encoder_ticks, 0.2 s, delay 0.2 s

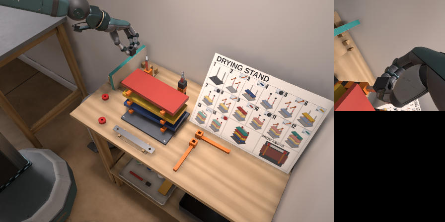R joints -57 35 81 18 -43, 454 585 273, 49 0 -87, 0 100 0, 19, tips 15 28 124, 24 62 125, 7 63 125. Torso joints 608. Base. Camera 994 40 874, -35 50 -79, 82 57 1
1399,2452,2969,2248,1555,19,15,28,124,24,62,125,7,63,125,608,0,0,2048

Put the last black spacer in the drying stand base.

1400,2496,2844,2324,1554,4,17,49,117,22,50,121,6,55,121,608,0,0,2048
